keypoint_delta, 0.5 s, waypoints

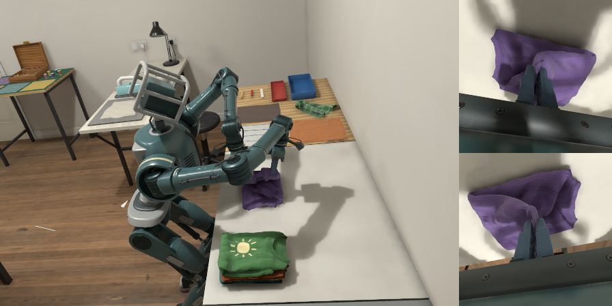R 61 834 1216, -26 97 -2, -3 -3 -100, 5. L -63 837 1220, 10 99 -5, 3 5 100, 6. Base. Camera 950, -7 51 86, 99 14 0

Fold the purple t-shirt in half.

R505536481501501481501499491 L505536481500500491500496482 B500500500
